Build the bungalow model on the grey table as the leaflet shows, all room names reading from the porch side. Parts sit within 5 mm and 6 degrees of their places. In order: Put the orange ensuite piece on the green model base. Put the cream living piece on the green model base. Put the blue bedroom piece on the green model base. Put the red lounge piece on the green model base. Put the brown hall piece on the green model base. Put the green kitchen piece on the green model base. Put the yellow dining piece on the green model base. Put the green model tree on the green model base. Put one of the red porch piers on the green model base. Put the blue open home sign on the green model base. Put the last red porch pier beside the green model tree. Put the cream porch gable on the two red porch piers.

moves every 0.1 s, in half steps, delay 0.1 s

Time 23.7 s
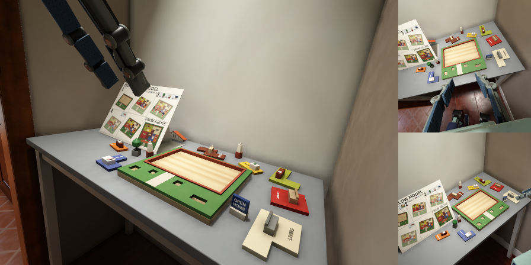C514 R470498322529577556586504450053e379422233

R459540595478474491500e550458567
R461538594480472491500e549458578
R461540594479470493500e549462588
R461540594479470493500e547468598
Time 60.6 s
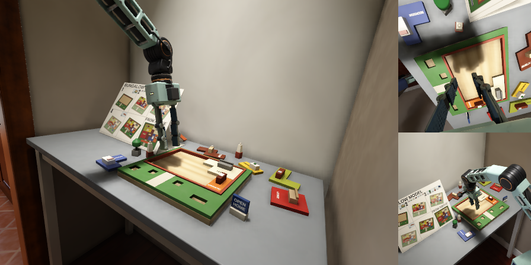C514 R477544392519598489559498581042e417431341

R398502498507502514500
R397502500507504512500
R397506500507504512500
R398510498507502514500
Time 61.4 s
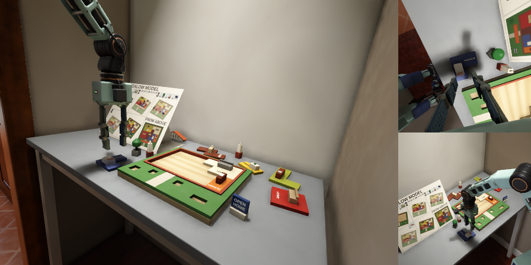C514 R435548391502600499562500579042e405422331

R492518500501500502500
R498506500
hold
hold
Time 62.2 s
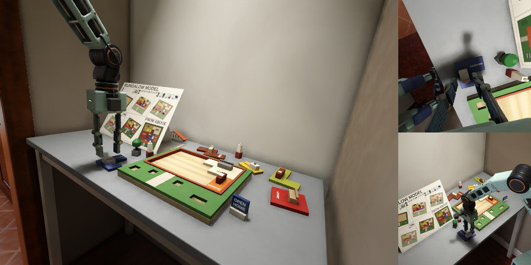C514 R431555391499600500562500578042e406424334

R498528500
R500520500
R500512500
R500504500
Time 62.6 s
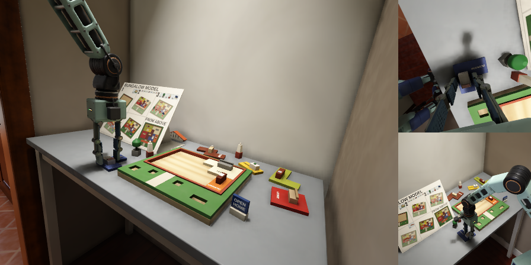C514 R431561391499600501562500578042e406426337

hold
R500498500500500500460
R500500500500500500460
R500500500500500500460
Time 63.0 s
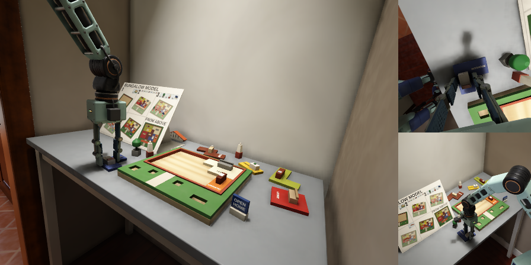C514 R431561391499600500562500578040e407426337

R500500500500500500464
hold
hold
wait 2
R502480500
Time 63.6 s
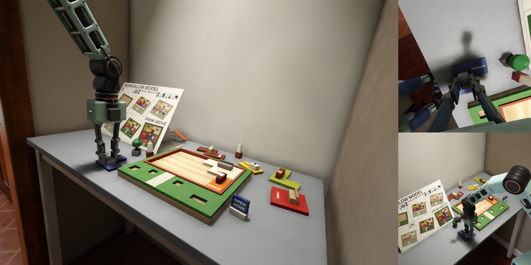C514 R431561391499600501562500578025e407426337

R506458499500498500500
R522442493500486500500
R542442489500476500500
R554454488500470502500
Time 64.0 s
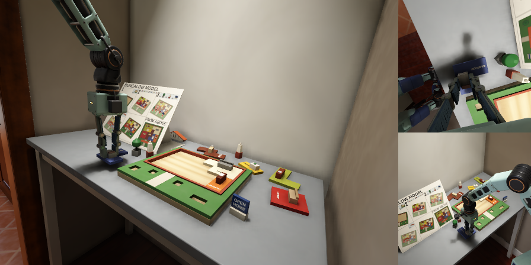C514 R433553391499600501558500581025e407423333

R559468487498464500500
R561480488498464500500
R561486486500464500500
R561492486500464500500
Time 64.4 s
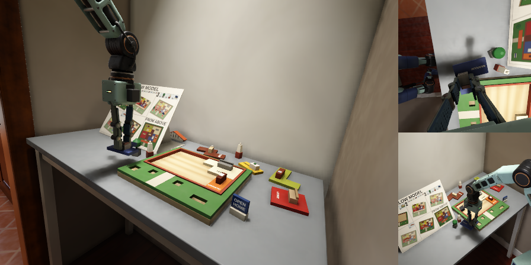C514 R446545388499600500536500593025e413421328

R561494484500464500500
R561498486500464500500
R561498486500464498500
R561500486500464498500
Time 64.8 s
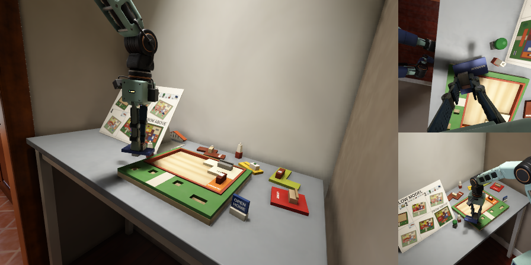C514 R459544385499600500509500600025e420422327

R559500485500464500500
R561500486500464500500
R561500486500462500500
R561500486500464500500
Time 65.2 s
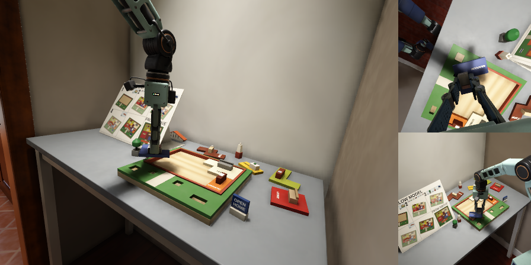C514 R473544382499600500481500598025e428424326

R561500486500464498500
R561500486500464498500
R561502486500464500500
R561502488500464500500
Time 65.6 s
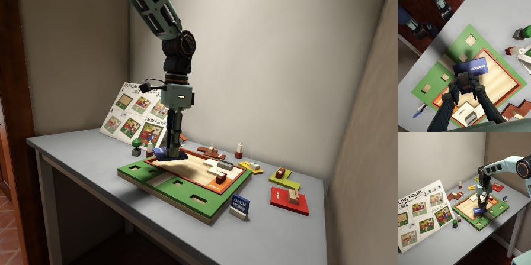C514 R486544379500600500455500589025e436427324

R563504486500464500500
R561506488500464498500
R561510486500464498500
R555516486500466500500
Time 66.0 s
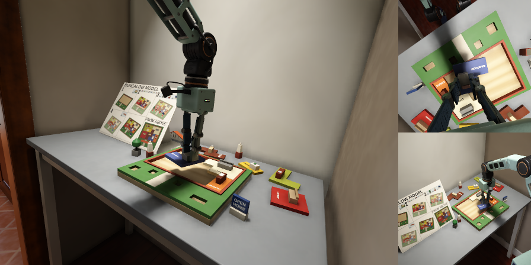C514 R500545376500600500432500573025e445432323

R548520489500470500500
R535526492500480498500
R522526495500488498500
R509516498
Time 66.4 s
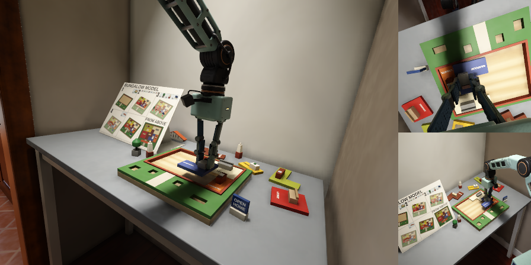C514 R510549374500600500418500557025e452437323

hold
R500500500500500500500
hold
hold
R498504501
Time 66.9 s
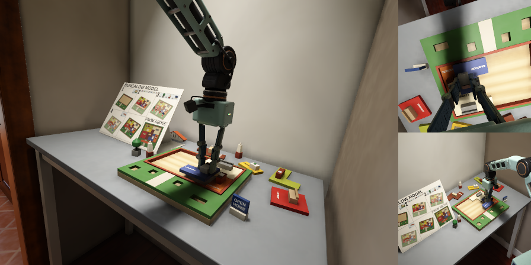C514 R511552373500600500416500555025e453439323

R498508501502500500500
R500510502
R500510500
R500510500
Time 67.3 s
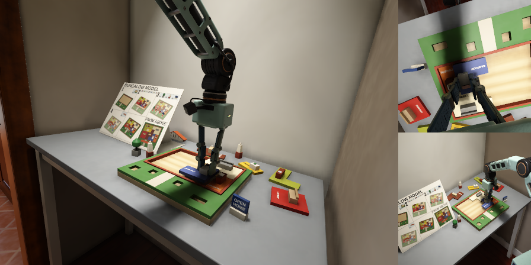C514 R511553374500600501416499555025e454439323

R500510500
R500510498
R500510498
R500510498
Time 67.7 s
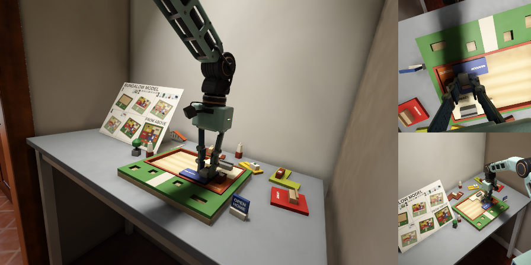C514 R511555374500600501416499555025e455440323

R500510498500500500510
R498506500500500500509
hold
R500500500
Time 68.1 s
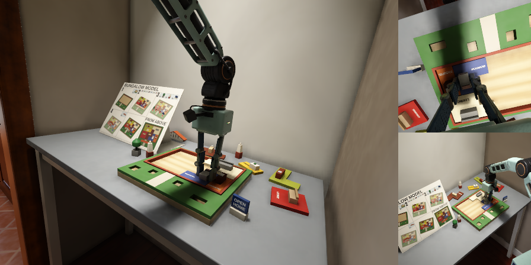C514 R511557373500600501416499555034e455441323

hold
hold
hold
R500478500
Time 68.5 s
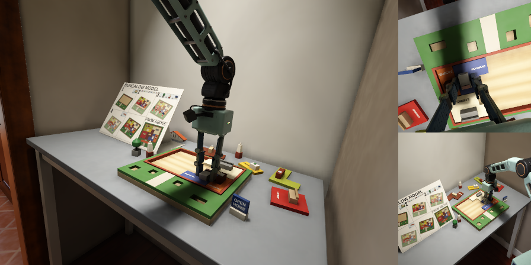C514 R511557373500600501416499555034e455441323

R502458500500498500500
R513448499499488498500
R524454495496478493532
R534466494494470490500
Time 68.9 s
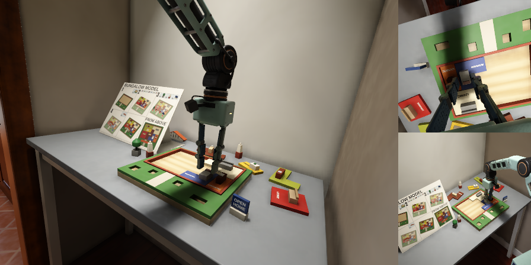C514 R512550373501600501414500552034e454438322

R539482493492466490500
R543492492490466489500
R541494491490466489500
R541494491490464489500
